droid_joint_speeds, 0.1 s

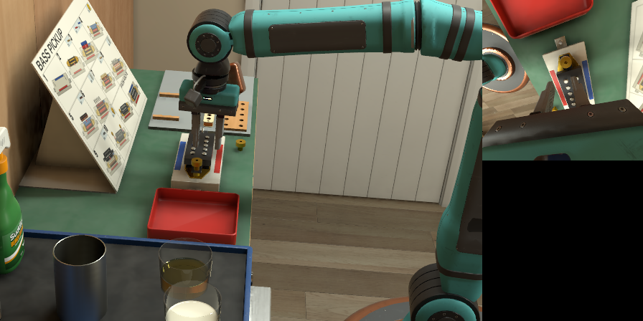R joints 3 -7 106 -1 80 89, 588 -26 84, 0 -1 -100, 100 -3 0, 33. Camera 448 1371 858, 4 -86 -50, -99 -9 7

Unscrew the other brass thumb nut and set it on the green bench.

[-0.09, 0.04, -0.01, -0.02, -0.02, 1.56, 0.70]
